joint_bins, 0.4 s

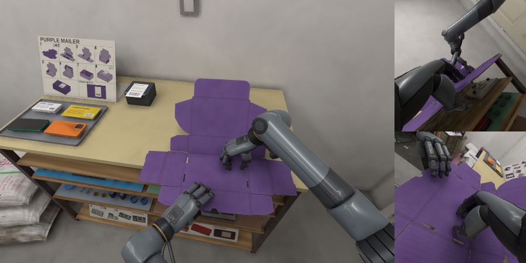R joints 38 29 -36 90 70 -81 -45, 554 -59 870, -3 -9 -100, 1 100 -9, 27, tips 16 24 124, 25 67 124, 6 68 124, -15 70 121. L joints -31 22 -38 119 2 4 -2, 405 37 852, 62 -42 -67, -55 37 -75, 60, tips 17 -9 124, 27 -85 125, 6 -85 125, -16 -86 121. Torso joints 687. Base. Camera 127 13 1445, 71 11 -70, 15 -99 0

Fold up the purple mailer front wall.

128 128 128 128 128 128 128 92 128 128 128 128 130 128 128 129 129 128 128 128 128 106 132 162 112 65 132 159 128 128 128 128 128 128 128 128 128 128 128 128 128 128 128 128
